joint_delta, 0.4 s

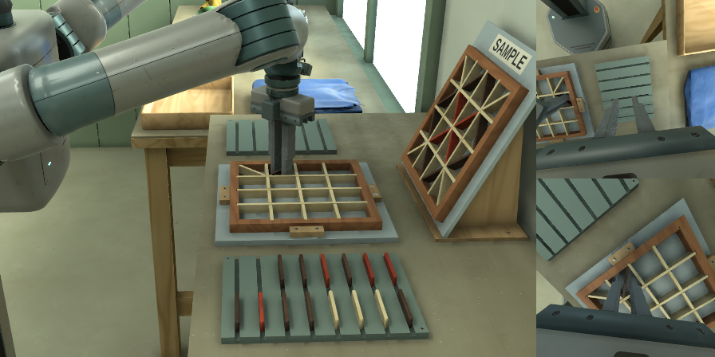R joints 109 -3 -110 89 -70 70 40, 541 132 16, 0 -1 -100, 71 -70 1, 18. L joints 121 60 -105 109 -72 96 -132, 531 372 155, 0 0 -100, 0 100 0, 30. Torso joints 599. Camera 455 -1127 602, 4 90 -43, 100 -4 0

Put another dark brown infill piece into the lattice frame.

R513508513500514512493500 L500501500501500500501500
